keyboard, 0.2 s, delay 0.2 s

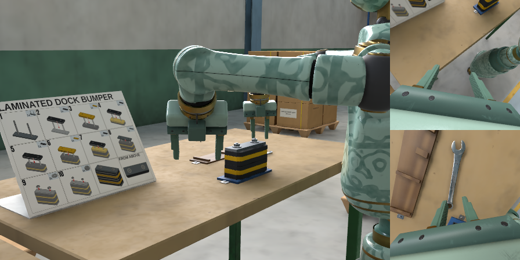R 229 309 1645, 5 100 9, 100 -4 -4, 34. L 4 210 933, 0 82 57, 100 1 -1, 72. Base. Camera 403, 0 17 98, 100 0 0

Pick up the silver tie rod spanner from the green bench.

R> d4 f6 w17 i1 e7
